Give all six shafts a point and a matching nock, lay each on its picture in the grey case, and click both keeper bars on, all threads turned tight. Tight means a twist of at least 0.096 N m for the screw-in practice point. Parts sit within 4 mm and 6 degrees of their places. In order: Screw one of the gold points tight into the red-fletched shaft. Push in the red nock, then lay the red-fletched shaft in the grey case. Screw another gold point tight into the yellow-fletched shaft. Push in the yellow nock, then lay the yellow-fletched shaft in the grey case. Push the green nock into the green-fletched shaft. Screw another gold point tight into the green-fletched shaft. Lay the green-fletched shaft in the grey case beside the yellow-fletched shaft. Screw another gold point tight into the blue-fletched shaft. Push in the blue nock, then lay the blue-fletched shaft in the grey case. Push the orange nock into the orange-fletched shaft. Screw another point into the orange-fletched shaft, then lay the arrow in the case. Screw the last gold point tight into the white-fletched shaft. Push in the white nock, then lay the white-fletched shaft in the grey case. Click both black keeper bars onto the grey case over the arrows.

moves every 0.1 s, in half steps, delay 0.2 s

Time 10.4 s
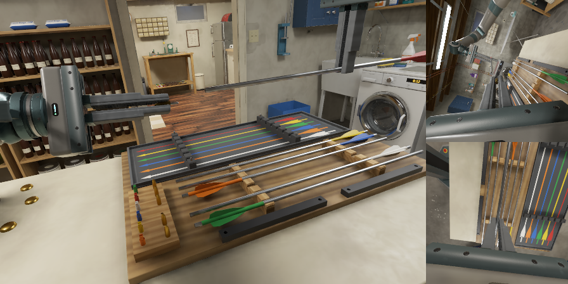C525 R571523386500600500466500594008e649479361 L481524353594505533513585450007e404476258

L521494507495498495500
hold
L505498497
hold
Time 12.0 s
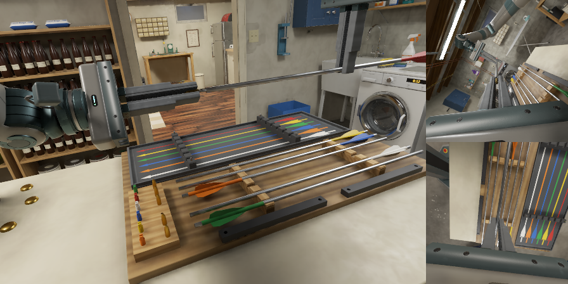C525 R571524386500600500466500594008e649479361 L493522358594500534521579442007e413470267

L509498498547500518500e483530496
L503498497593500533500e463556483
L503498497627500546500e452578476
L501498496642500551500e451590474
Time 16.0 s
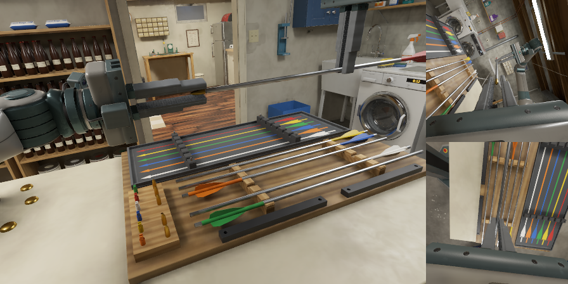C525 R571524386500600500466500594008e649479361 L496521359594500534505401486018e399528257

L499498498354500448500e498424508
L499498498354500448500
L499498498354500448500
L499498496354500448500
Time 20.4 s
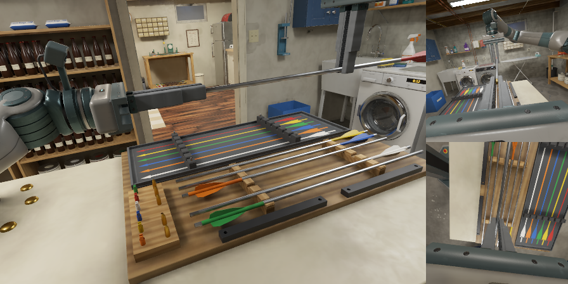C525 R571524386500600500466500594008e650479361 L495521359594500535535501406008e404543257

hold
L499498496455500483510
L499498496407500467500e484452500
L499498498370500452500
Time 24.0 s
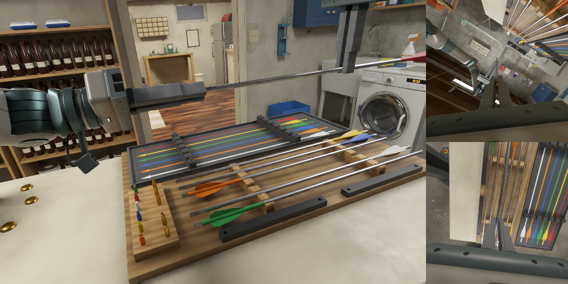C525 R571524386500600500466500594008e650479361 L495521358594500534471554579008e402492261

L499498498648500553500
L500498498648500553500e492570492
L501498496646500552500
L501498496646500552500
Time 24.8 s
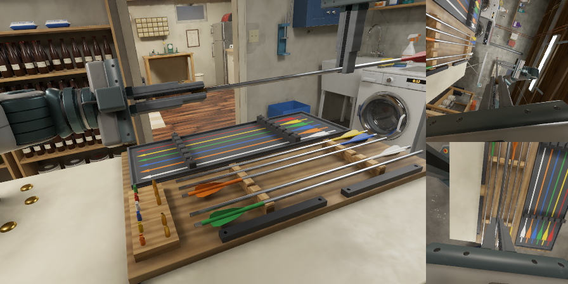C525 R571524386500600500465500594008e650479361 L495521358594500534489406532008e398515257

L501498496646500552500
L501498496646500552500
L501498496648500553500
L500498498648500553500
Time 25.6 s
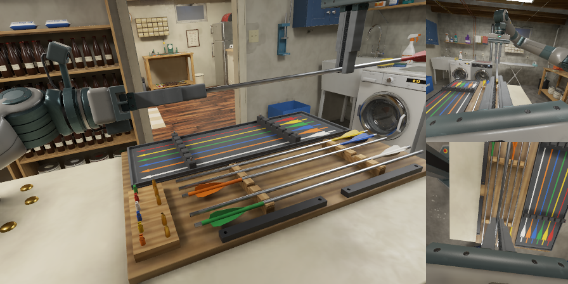C525 R571524386500600500466500594008e650479361 L495521358594500535534486407008e402539257

L501498496506500501500
hold
hold
hold
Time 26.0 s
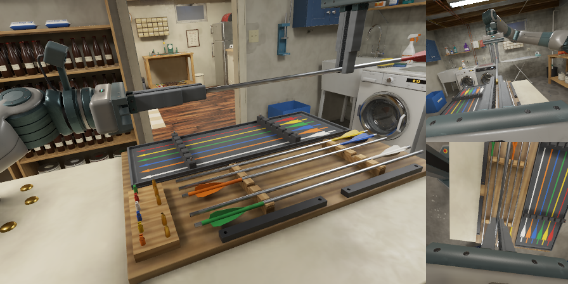C525 R571524386500600500466500594008e649479361 L495521358594500535535502406008e404542257

L500498498453500482510
L500498498406500465500
L499498498369500454500e480434499
L499498496358500449500
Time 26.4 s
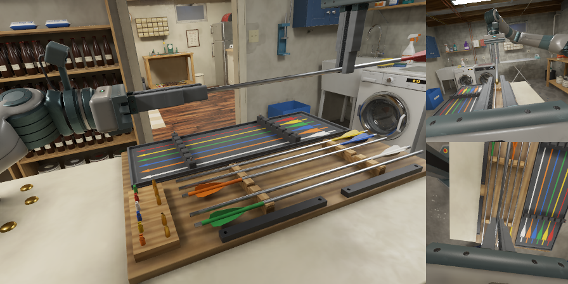C525 R571524386500600500466500594008e649479361 L495522358594500534534489407018e403542257

L497498497354500448500
L499498496354500448500e484426498
L499498498354500448500
L499498498354500448500
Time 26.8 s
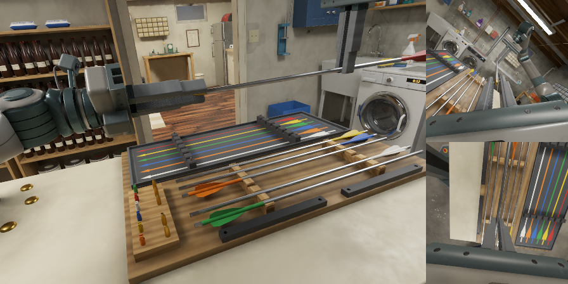C525 R571524386500600500466500594008e649479361 L495521358594500534519417447018e400531257

L499498498354500448500
L499498498352500447500e497424505
L499498498352500447500
L499498498354500448500
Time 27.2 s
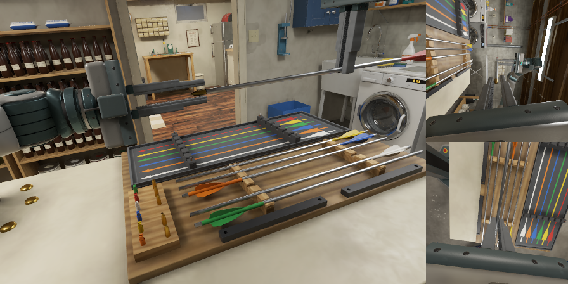C525 R571524386500600500466500594008e649479361 L495521358594500534490404528018e398519257

L499498496354500448500
L499498496354500448500e511426515
L499498496354500448500
L499498498354500448500
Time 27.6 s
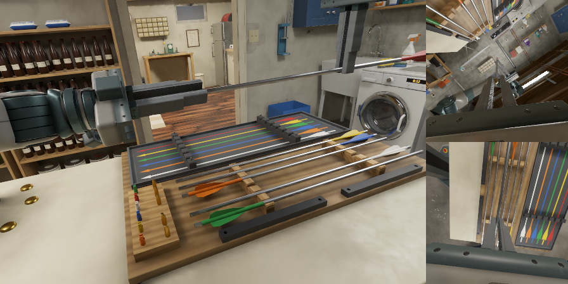C525 R571524386500600500466500594008e649479361 L495521358594500534468464588018e398507258

L499498498354500448500
L499498498352500447500e525428523
L499498498352500447500
L501498496354500448500
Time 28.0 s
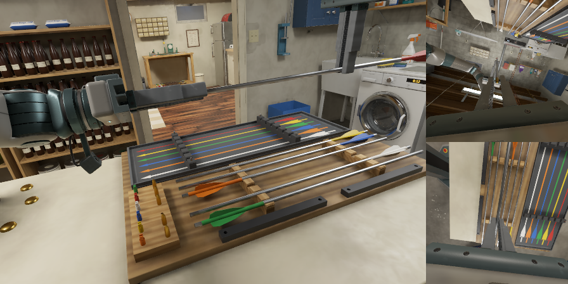C525 R571524386500600500466500594008e649479361 L495521358594500535470550581018e400495260

L501498496354500448500e535434527
L501498496355500446500
L499498498355500446500e542438531
L499498498370500452500
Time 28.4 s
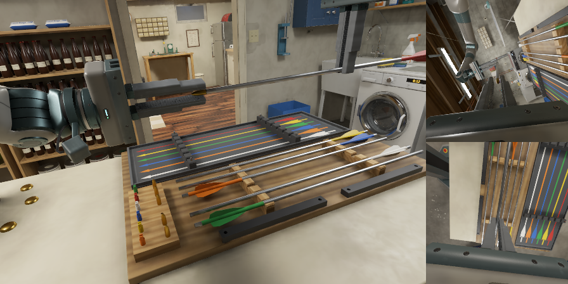C525 R571524386500600500466500594008e649479361 L495521358594500534495599514018e405484263

L499496498447500481500
L499496496538500513482
L501498496606500538500
L499500496636500550500e458580477
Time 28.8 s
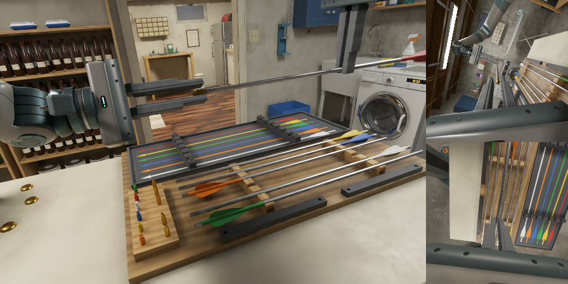C525 R572524386500600500466500594008e649479361 L495521359594500535515589458015e410475267

L499498498644500552500
L499498498646500552500
L500498498647500555500
L500498498647500555500
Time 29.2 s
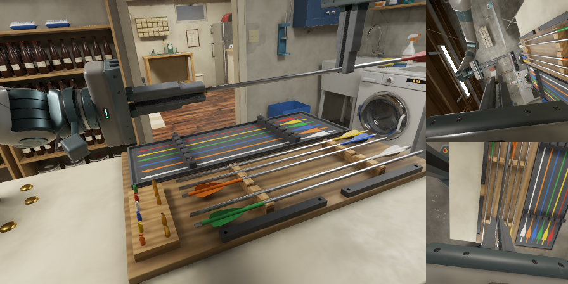C525 R571523386500600500466500594008e649479361 L495522358594500534489595530007e404485263

L501498496647500555500
L499498496648500553500e486568488
L499498496648500553500
L500498498648500553500
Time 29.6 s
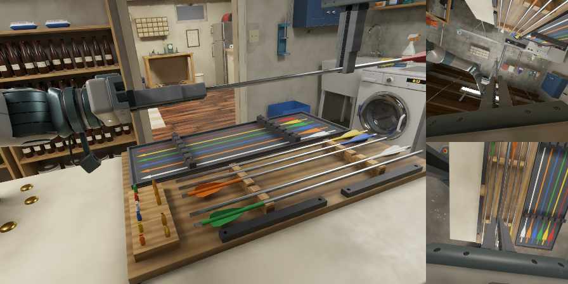C525 R571524386500600500466500594008e650479361 L495521358594500534468534588007e400497260

L500496498646500552500
L500498498646500552500
L501498496646500552500
L501498496648500553500
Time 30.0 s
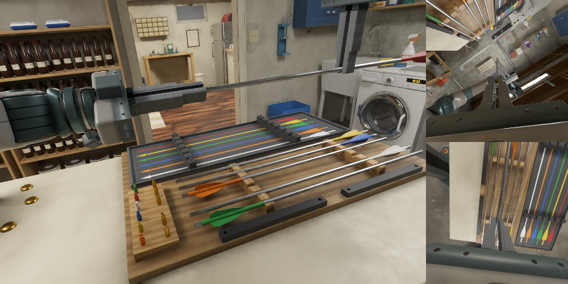C525 R571523386500600500465500594008e650479361 L495521359594500534471447580007e398509258

L499498496648500553500
L500498498648500553500e512572503
L500498498646500552500
L500498498646500552500
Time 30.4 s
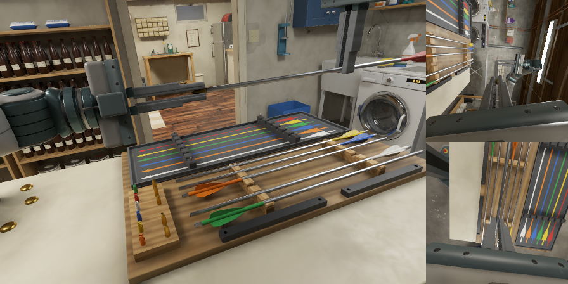C525 R571523386500600500465500594008e649479361 L495521358594500535496401511007e398521257

L501498496646500552500
L501498496648500553500
L500498498648500553500e526570511
L500498498640500551500
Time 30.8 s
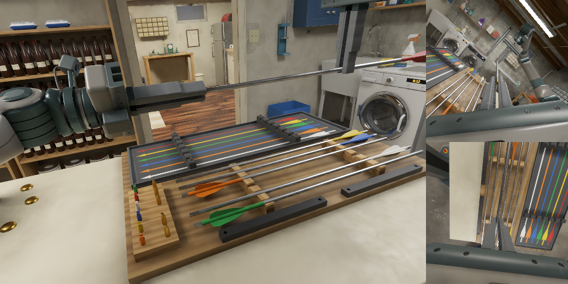C525 R571524386500600500465500594008e650479361 L495521358594500535525429434007e400533257

L499498498600500537500
hold
L501498496521500507500
hold
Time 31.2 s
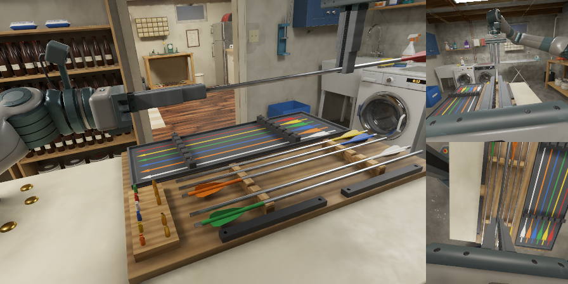C525 R571524386500600500466500594008e650479361 L495521359594500535535497406007e404543258

hold
hold
L499498498453500482511
L499498498405500466500
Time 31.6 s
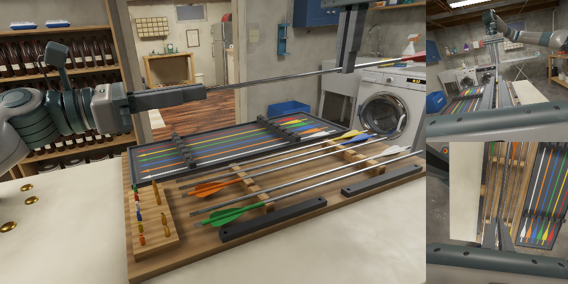C525 R571524386500600500466500594008e650479361 L495521358594500535535502406007e405545258

L499498498369500454500
L499498496358500449500
L499498496355500446500e480432497
L499498498355500446500
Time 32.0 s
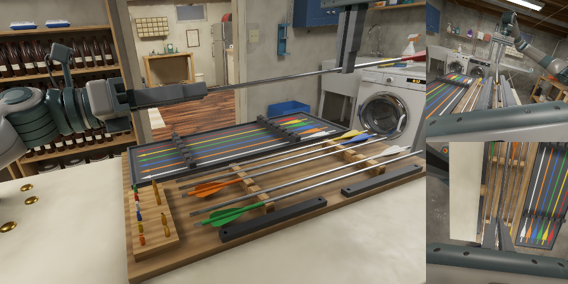C525 R571524386500600500466500594008e649479361 L495521359594500534530450419018e403539257

L499498498354500448500
L499498498354500448500
L499498498352500447500
L499498496352500447500e494422507
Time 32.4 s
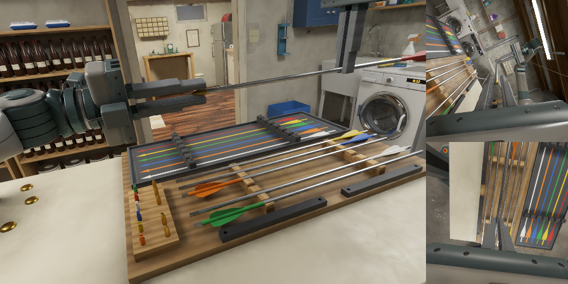C525 R571524386500600500466500594008e649479361 L496521359594500534505401486018e399528257

L499498496352500447500
L499498498354500448500
L499498498354500448500
L499498498354500448500
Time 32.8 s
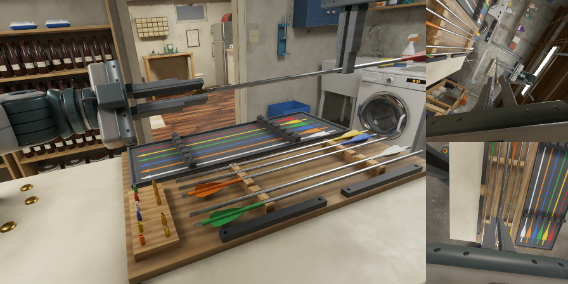C525 R571524386500600500466500594008e649479361 L495521358594500534476427564018e398516257

L499498498354500448500
L499498496354500448500e514426518
L501498496354500448500
L501498496354500448500
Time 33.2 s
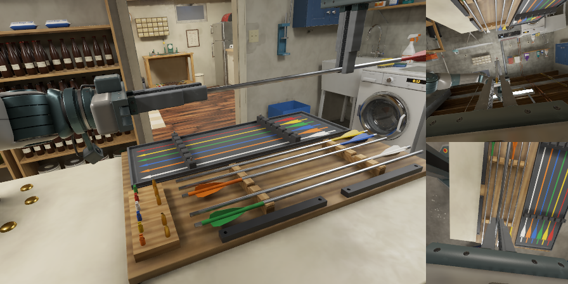C525 R571524386500600500466500594008e649479361 L495521359594500534466508594018e399504258

L501500496354500448500
L499498498352500447500e531426526
L499498498353500445500
L499498498355500446500
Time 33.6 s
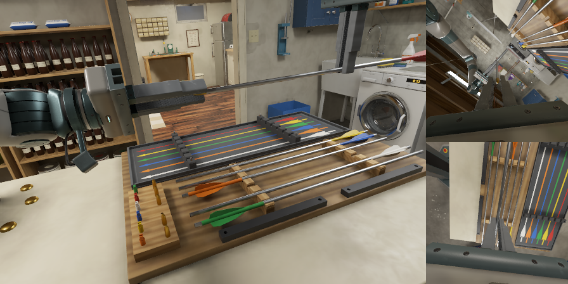C525 R571524386500600500466500594008e649479361 L495522358594500535480583553018e401492261

L500498498364500450500
L501498496373502454500e538442528
L499496498424500473500e535450525
L499498498508500502500
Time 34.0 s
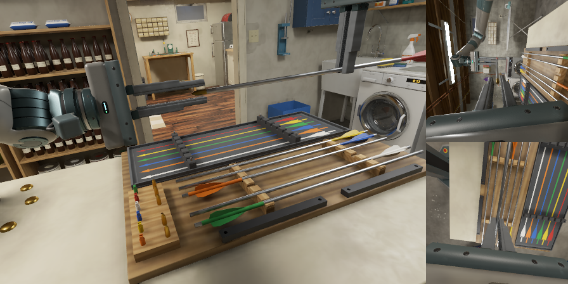C525 R571524386500600500466500594008e649479361 L495521359594500535510596474018e406481264

L499498498583500531482
L499500496627500546500e472552487
L497498495644500552500
L499498496648500553500
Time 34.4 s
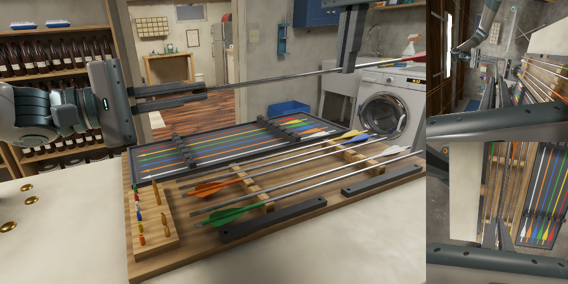C525 R572524386500600500466500594008e649479361 L496521359594500534508597479007e409477266

L501498496647500555500
L500498498647500555500e477566486
L499498498647500555500
L499498498648500553500
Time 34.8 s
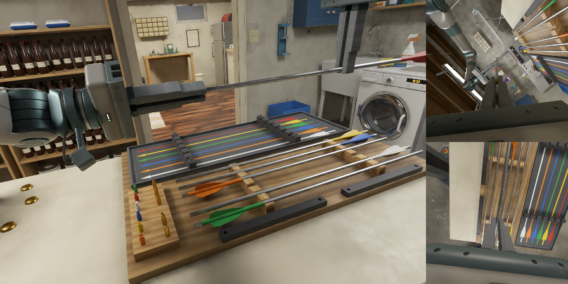C525 R571524386500600500466500594008e650479361 L496521359594500534479579558007e403488262

L499498496646500552500
L499498496646500552500
L499498496648500553500e490568489
L499498498648500553500
